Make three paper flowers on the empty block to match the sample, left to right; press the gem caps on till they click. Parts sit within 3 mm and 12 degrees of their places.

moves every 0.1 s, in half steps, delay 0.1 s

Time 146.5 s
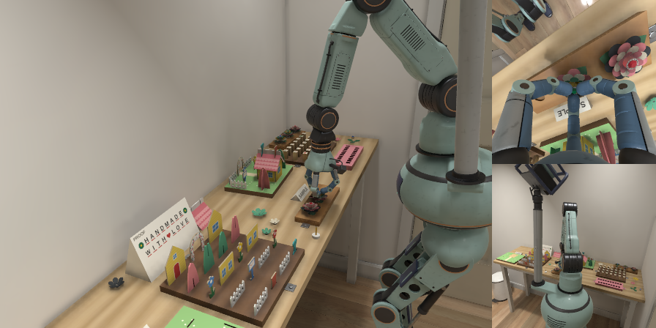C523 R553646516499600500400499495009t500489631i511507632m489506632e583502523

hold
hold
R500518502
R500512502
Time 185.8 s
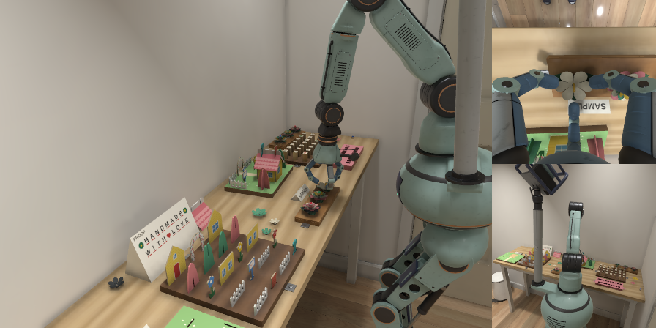C523 R562647534500600500416500446046t500469633i527516633m473515632e586500534

R507470537500506500500t500501499i497498499m503498499
R510476561500510498500t500502499
R515478583500512498500t500502499
R514480595500512500500t500501501i502501501m498501501
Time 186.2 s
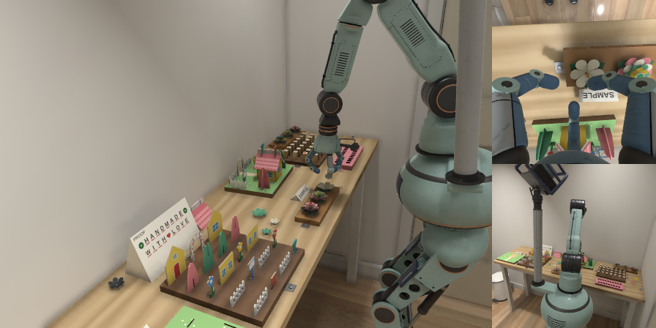C523 R564640542500600500413500450042t500469632i524514632m476514632e592496537

R517484601500514500500t500500501
R517486603502514500500
R518488605502514500500
R518488605502514500500
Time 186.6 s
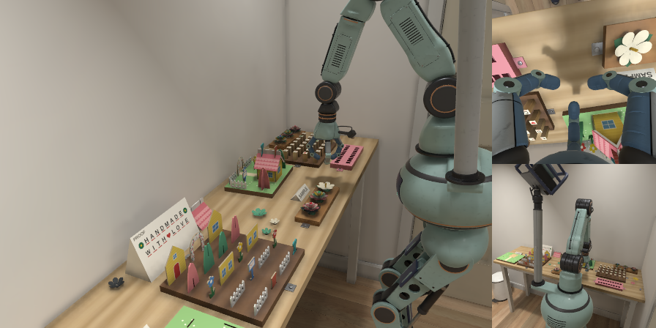C523 R567637563500600499409500459044t500470633i526515632m474515633e598494547

R518490605502514500500
R517492603502514500500
R517496603502514498500
R517496603502514498500
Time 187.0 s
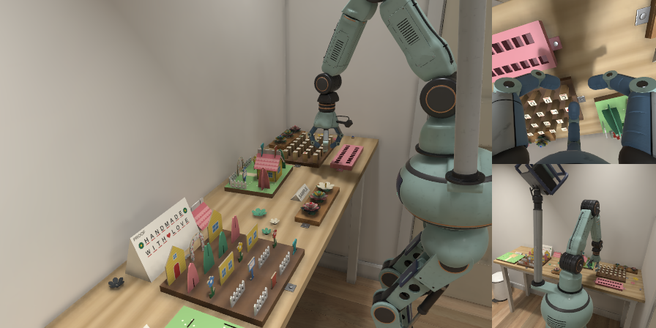C523 R572634588500600499404499470044t500470633i526515633m474515633e603496559

R517498603502514500500
R517498601502514500500
R517500601502514500500
R517502603502514500500
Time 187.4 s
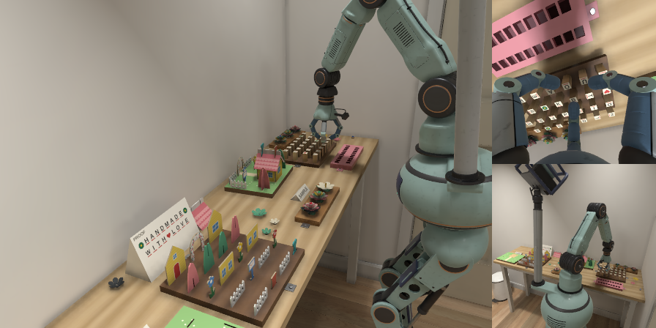C523 R575634608500600499402500479044t500470633i526515633m474515633e604500567

R517504603502514500500
R517506603502514500500
R517508603502514500500
R517512601500514500500
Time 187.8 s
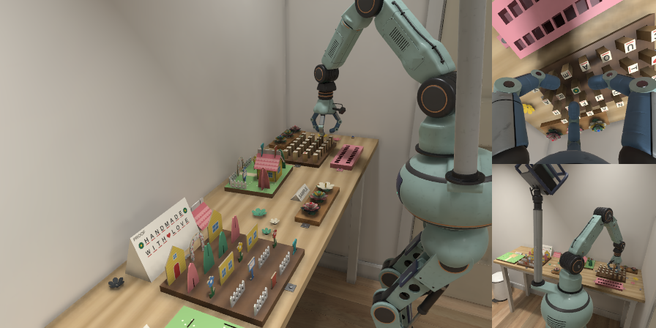C523 R579634631500600500401500490044t500470633i526515633m474515633e606507579

R515514601500514500500
R515518601502514500500
R517522601502514500500
R517526597502514500500
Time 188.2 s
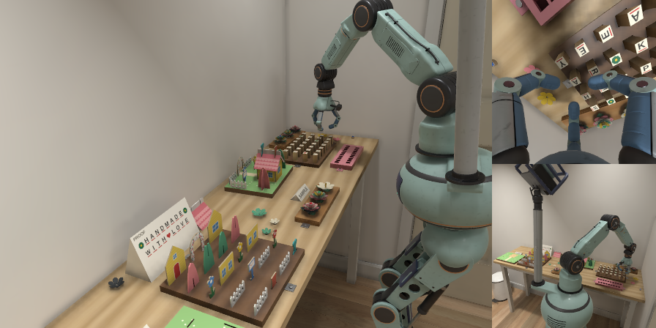C523 R583637653500600499400500501044t500470633i526515633m474515633e608519591

R515526585502512500500
R511524571502510502500
R507518554502508502500
R504514534
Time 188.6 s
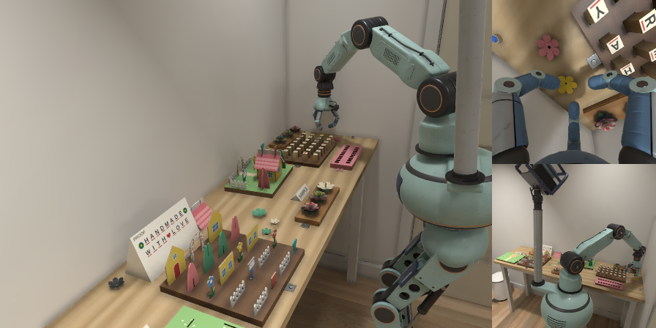C523 R587644673500600499401500511044t500470633i526515633m474515633e611537603

R502508516502502500500
hold
hold
hold
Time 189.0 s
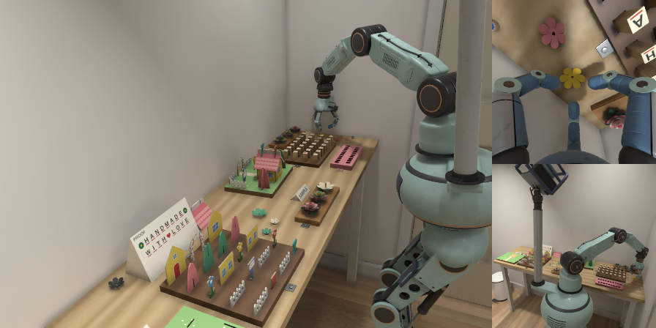C523 R587645676500600500401500512044t500470633i526515633m474515633e611540604

R501508504
R501520508
R501532508
R501538506
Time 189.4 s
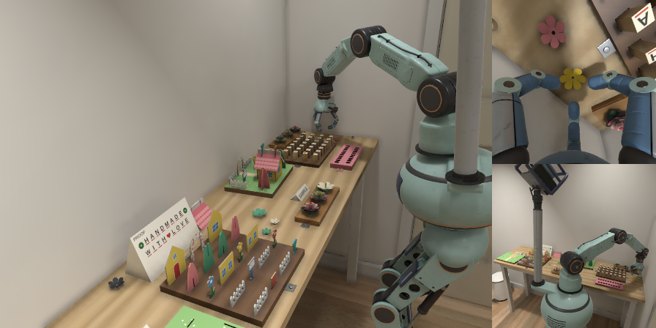C523 R587647677500600500401500512044t500470633i526515633m474515633e611542605

R501532504
R500524502
R500518500
R500514498t500507500i495497500m505497500
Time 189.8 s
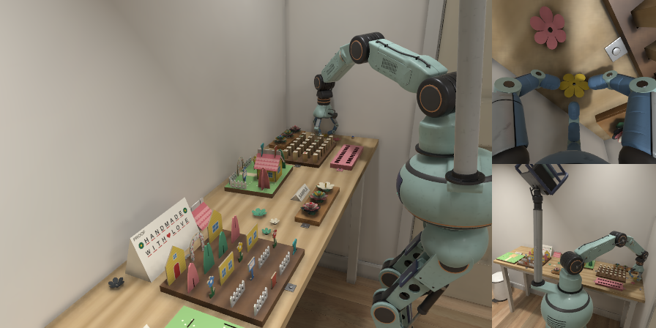C523 R587654678500600500401500512044t500470633i526515633m474515633e611547607

R500508500t500503500i496498500m504498500
R500504500t500503499i497498499m503498499
Rt500503500i496498500m504498500
Ri496498500m504498500
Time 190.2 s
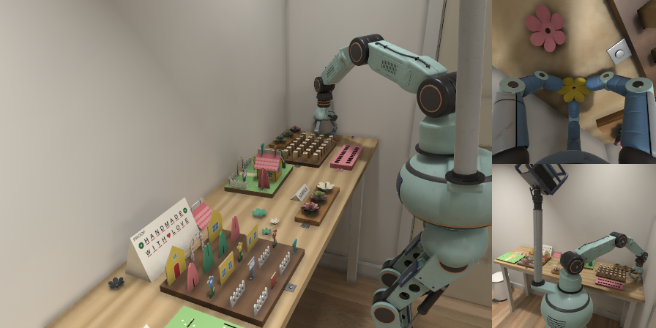C523 R587656678500600500401500512036t500474633i523513632m477513633e611548607

Rt500499500i499500500m501500500
Rt500500498i498499498m502499498
R500502500
R500492500
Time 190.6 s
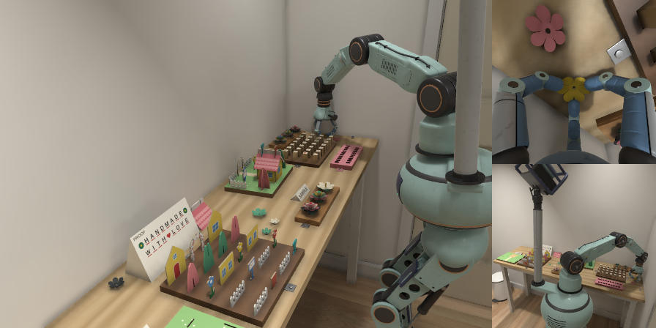C523 R587656678500600500401500512034t500475632i521512632m479512633e611548607

R502478498
R500462488500494500500
R499452474500488500500
R498446452500484500500
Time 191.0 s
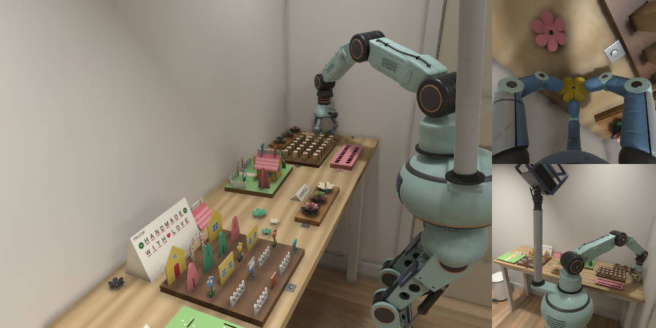C523 R587651677500600500401500510033t500475631i521512632m479512632e611544606

R499446428500480500500
R497454412500478498500
R494460404498476498500
R491466400498476500500
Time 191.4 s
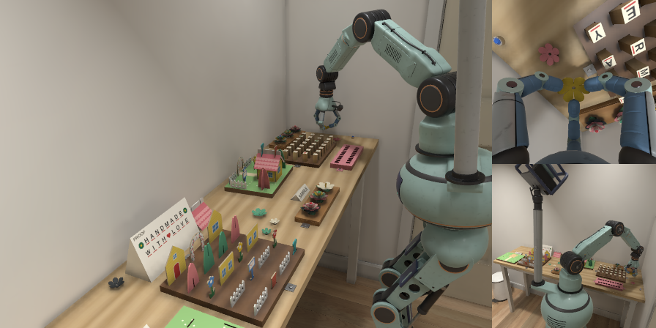C523 R587640663500600501400500496033t500475631i521512632m479512632e610525596

R491472398498476500500
R489476397498476498500
R487480397498476498500
R485482397498476500500
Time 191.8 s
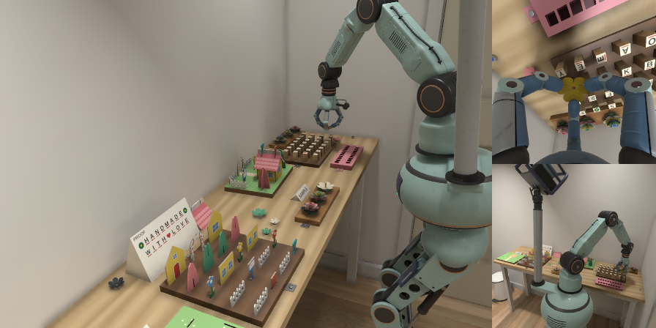C523 R585634640500600501402500478033t500475631i521512632m479512632e609510583

R483484397498476500500
R480486396498476500500
R479490398498478498500
R477492398498478498500
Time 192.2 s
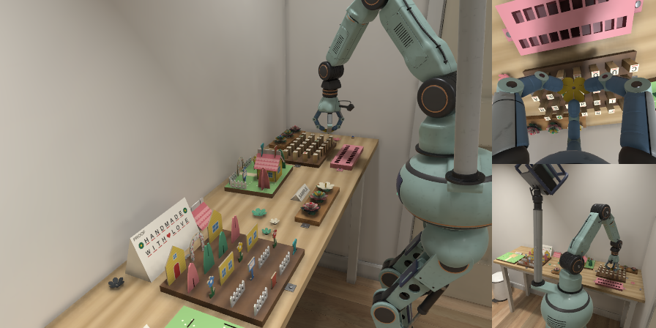C523 R581630618500600501408500461033t500475631i521512632m479512632e608499570

R475494398498476500500
R473496399498476500500
R471498399500476500500
R469500399500476500500
